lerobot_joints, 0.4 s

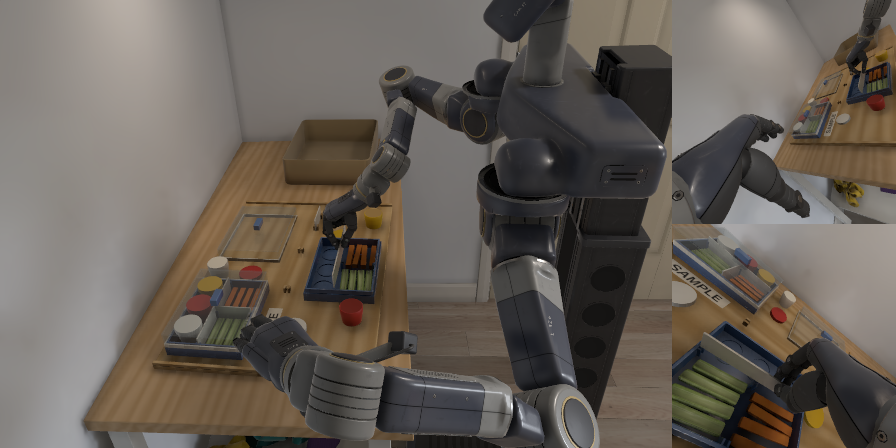R joints 44 87 -110 126 35 -75 95, 414 -121 79, 3 1 -100, 100 1 3, 0, tips 15 41 123, 23 52 125, 6 52 124, -10 42 56, -22 42 51. L joints -91 -66 132 79 113 -98 -58, 403 438 248, 26 -31 -91, -59 70 -41, 96, tips 15 12 123, 21 -106 124, 4 -106 125, -13 -107 122, -28 -104 102. Torso joints 541. Base. Camera 230 926 788, 15 -84 -52, -99 -14 -6
{"right_j1.pos": 43.7, "right_j2.pos": 87.2, "right_j3.pos": -110.4, "right_j4.pos": 125.8, "right_j5.pos": 35.3, "right_j6.pos": -74.6, "right_j7.pos": 95.2, "right_grip.pos": 0, "right_thumb_x.pos": 15.2, "right_thumb_y.pos": 40.8, "right_thumb_z.pos": 123.1, "right_index_x.pos": 23.4, "right_index_y.pos": 52.2, "right_index_z.pos": 125.2, "right_middle_x.pos": 5.7, "right_middle_y.pos": 52.2, "right_middle_z.pos": 124.3, "right_ring_x.pos": -10.4, "right_ring_y.pos": 41.9, "right_ring_z.pos": 56.1, "right_little_x.pos": -21.9, "right_little_y.pos": 41.5, "right_little_z.pos": 51.2, "left_j1.pos": -90.8, "left_j2.pos": -65.5, "left_j3.pos": 132.2, "left_j4.pos": 79.3, "left_j5.pos": 112.8, "left_j6.pos": -97.5, "left_j7.pos": -57.9, "left_grip.pos": 100, "left_thumb_x.pos": 15.0, "left_thumb_y.pos": 12.0, "left_thumb_z.pos": 123.1, "left_index_x.pos": 21.1, "left_index_y.pos": -105.7, "left_index_z.pos": 124.2, "left_middle_x.pos": 4.0, "left_middle_y.pos": -106.2, "left_middle_z.pos": 125.3, "left_ring_x.pos": -12.5, "left_ring_y.pos": -106.9, "left_ring_z.pos": 121.5, "left_little_x.pos": -28.1, "left_little_y.pos": -104.4, "left_little_z.pos": 102.2, "t1.pos": 541.3, "forward.pos": 0.0, "left.pos": 0.0, "turn_left.pos": 0.0}

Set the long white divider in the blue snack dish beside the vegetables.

{"right_j1.pos": 44.3, "right_j2.pos": 86.5, "right_j3.pos": -111.5, "right_j4.pos": 126.4, "right_j5.pos": 32.4, "right_j6.pos": -74.2, "right_j7.pos": 96.1, "right_grip.pos": 0, "right_thumb_x.pos": 21.4, "right_thumb_y.pos": 79.0, "right_thumb_z.pos": 99.4, "right_index_x.pos": 18.0, "right_index_y.pos": 30.3, "right_index_z.pos": 113.5, "right_middle_x.pos": 4.0, "right_middle_y.pos": 32.5, "right_middle_z.pos": 111.8, "right_ring_x.pos": -10.6, "right_ring_y.pos": 42.1, "right_ring_z.pos": 55.9, "right_little_x.pos": -21.2, "right_little_y.pos": 40.7, "right_little_z.pos": 51.9, "left_j1.pos": -90.8, "left_j2.pos": -65.5, "left_j3.pos": 132.2, "left_j4.pos": 79.2, "left_j5.pos": 112.8, "left_j6.pos": -97.5, "left_j7.pos": -57.9, "left_grip.pos": 100, "left_thumb_x.pos": 15.0, "left_thumb_y.pos": 12.0, "left_thumb_z.pos": 123.1, "left_index_x.pos": 21.1, "left_index_y.pos": -105.7, "left_index_z.pos": 124.2, "left_middle_x.pos": 4.0, "left_middle_y.pos": -106.2, "left_middle_z.pos": 125.3, "left_ring_x.pos": -12.5, "left_ring_y.pos": -106.9, "left_ring_z.pos": 121.5, "left_little_x.pos": -28.1, "left_little_y.pos": -104.4, "left_little_z.pos": 102.2, "t1.pos": 541.4, "forward.pos": 0.0, "left.pos": 0.0, "turn_left.pos": 0.0}
